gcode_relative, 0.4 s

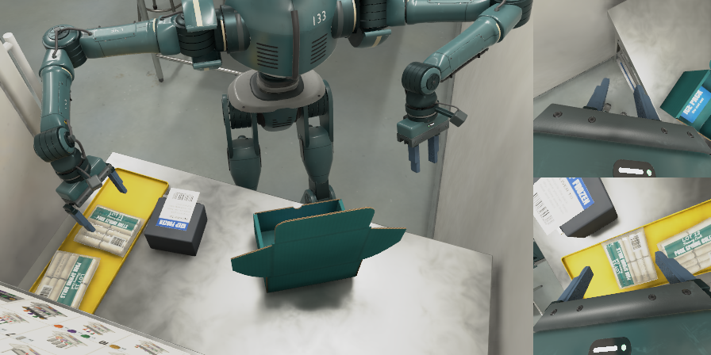R 360 -505 115, 16 22 -96, 79 -62 -1, 110. L 434 246 183, 38 14 -92, 34 -94 0, 44. Base. Camera 1003 -238 1005, -59 11 -80, 20 98 -1

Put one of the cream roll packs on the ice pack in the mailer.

T1 G91 G1 X0.0 Y-18.4 Z-53.9 A-0.5 B-0.2 C6.8 S109.8
